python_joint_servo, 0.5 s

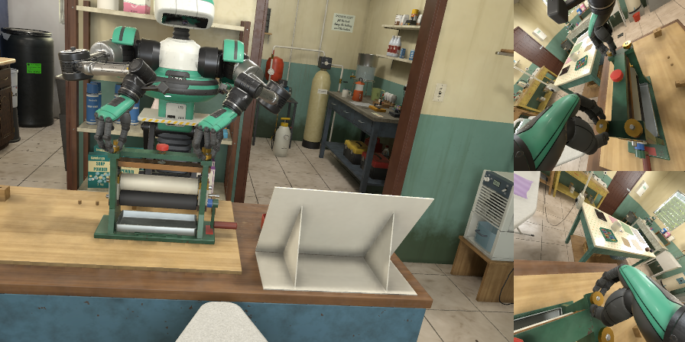R joints 83 23 -79 76 44 -95 88, 609 -128 277, 1 0 -100, 77 -64 1, 21, tips 14 28 124, 23 63 125, 6 64 125, -10 43 56, -22 42 51. L joints 71 30 -56 65 83 -73 -32, 607 124 277, 0 0 -100, -51 86 0, 20, tips 15 -30 124, 24 -66 125, 7 -64 125, -10 -42 58, -21 -41 53. Torso joints 428. Base. Camera 1789 89 630, -94 14 -31, 11 99 12
right.servo_j([1.445, 0.409, -1.387, 1.324, 0.764, -1.652, 1.531])
right.gripper.move(0.021)
right.move_thumb(0.014, 0.028, 0.124)
right.move_index(0.023, 0.063, 0.125)
right.move_middle(0.006, 0.064, 0.125)
right.move_ring(-0.010, 0.043, 0.056)
right.move_little(-0.022, 0.042, 0.051)
left.servo_j([1.245, 0.517, -0.969, 1.142, 1.453, -1.268, -0.567])
left.gripper.move(0.020)
left.move_thumb(0.015, -0.030, 0.124)
left.move_index(0.024, -0.066, 0.125)
left.move_middle(0.007, -0.064, 0.125)
left.move_ring(-0.010, -0.042, 0.058)
left.move_little(-0.021, -0.041, 0.053)
torso.move(0.428)
base.move(0.000, 0.000, 0.000)

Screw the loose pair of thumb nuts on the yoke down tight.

right.servo_j([1.449, 0.456, -1.392, 1.375, 0.780, -1.587, 1.430])
right.gripper.move(0.028)
right.move_thumb(0.015, 0.024, 0.125)
right.move_index(0.023, 0.067, 0.125)
right.move_middle(0.007, 0.069, 0.125)
right.move_ring(-0.010, 0.043, 0.055)
left.servo_j([1.229, 0.549, -0.978, 1.227, 1.377, -1.226, -0.384])
left.gripper.move(0.029)
left.move_thumb(0.015, -0.025, 0.124)
left.move_index(0.024, -0.070, 0.125)
left.move_middle(0.006, -0.068, 0.125)
